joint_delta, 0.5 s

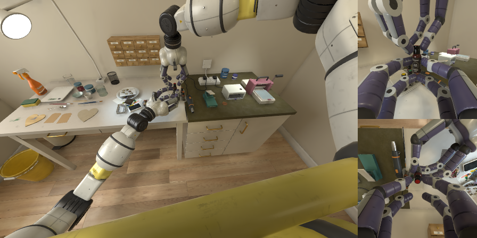R joints 122 14 -124 75 -66 70 146, 882 -147 221, 25 -5 -97, 9 100 -3, 30, tips 30 -27 235, 29 28 235, -29 27 234, -29 -28 235. L joints 33 11 -43 98 -148 24 -90, 850 -140 134, 66 -75 0, -75 -66 0, 20, tips 29 21 234, 29 -25 234, -29 -10 233, -29 9 233. Torso joints 518. Camera 150 -17 632, 67 -15 -73, -21 -98 0

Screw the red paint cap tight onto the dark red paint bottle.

R444565594495514492033499t500500500i500500500m500500500r500500500 L500500500500500500500485t500479491i499533485m500529485r500471484
